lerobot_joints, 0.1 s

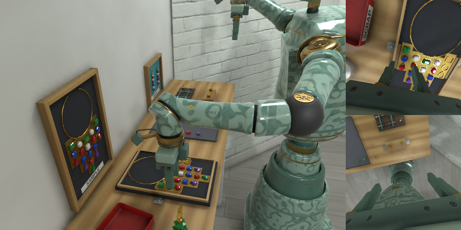R joints 126 31 -79 117 -101 126 -134, 334 -100 301, 0 0 -100, 0 -100 0, 110. L joints 74 76 -67 78 119 -109 36, 454 558 54, -1 0 -100, -1 -100 0, 40. Torso joints 323. Base. Camera 301 1080 558, 23 -84 -49, -97 -25 -4
{"right_j1.pos": 125.6, "right_j2.pos": 31.5, "right_j3.pos": -78.9, "right_j4.pos": 116.6, "right_j5.pos": -100.8, "right_j6.pos": 125.8, "right_j7.pos": -133.6, "right_grip.pos": 100, "left_j1.pos": 73.8, "left_j2.pos": 75.5, "left_j3.pos": -66.8, "left_j4.pos": 78.5, "left_j5.pos": 119.1, "left_j6.pos": -109.0, "left_j7.pos": 36.3, "left_grip.pos": 36, "t1.pos": 322.8, "forward.pos": 0.0, "left.pos": 0.0, "turn_left.pos": 0.0}

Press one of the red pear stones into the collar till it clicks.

{"right_j1.pos": 125.6, "right_j2.pos": 31.5, "right_j3.pos": -78.9, "right_j4.pos": 116.7, "right_j5.pos": -100.8, "right_j6.pos": 125.7, "right_j7.pos": -133.5, "right_grip.pos": 100, "left_j1.pos": 73.7, "left_j2.pos": 75.6, "left_j3.pos": -66.8, "left_j4.pos": 78.5, "left_j5.pos": 119.0, "left_j6.pos": -108.8, "left_j7.pos": 36.1, "left_grip.pos": 36, "t1.pos": 322.8, "forward.pos": 0.0, "left.pos": 0.2, "turn_left.pos": 0.0}
